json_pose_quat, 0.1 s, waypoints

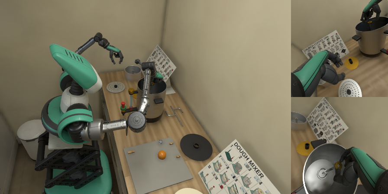R 574 56 272, -6 5 -100, 85 52 -2, 12, tips 17 27 107, 18 64 107, 6 45 64, -10 42 57, -21 42 52. L 396 375 284, 8 -25 -96, -98 14 -12, 25, tips 15 -27 124, 23 -66 126, 6 -67 125, -10 -40 66, -21 -39 60. Base. Camera 166 -917 1034, 27 72 -64, 95 -30 6
{"right": {"position": [0.574, 0.056, 0.272], "rotation": [0.038, -0.490, -0.871, -0.009], "gripper": 0.012, "thumb": [0.017, 0.027, 0.107], "index": [0.018, 0.064, 0.107], "middle": [0.006, 0.045, 0.064], "ring": [-0.010, 0.042, 0.057], "little": [-0.021, 0.042, 0.052]}, "left": {"position": [0.396, 0.375, 0.284], "rotation": [0.050, 0.646, -0.752, 0.122], "gripper": 0.025, "thumb": [0.015, -0.027, 0.124], "index": [0.023, -0.066, 0.126], "middle": [0.006, -0.067, 0.125], "ring": [-0.010, -0.040, 0.066], "little": [-0.021, -0.039, 0.060]}, "base": [0.000, 0.000, 0.000]}

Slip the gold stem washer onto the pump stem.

{"right": {"position": [0.573, 0.056, 0.266], "rotation": [0.040, -0.489, -0.872, -0.009], "gripper": 0.008, "thumb": [0.017, 0.029, 0.105], "index": [0.019, 0.060, 0.105], "little": [-0.020, 0.040, 0.053]}, "left": {"position": [0.396, 0.374, 0.284], "rotation": [0.047, 0.646, -0.753, 0.119], "index": [0.024, -0.067, 0.126], "little": [-0.022, -0.040, 0.058]}, "base": [0.000, 0.000, 0.001]}
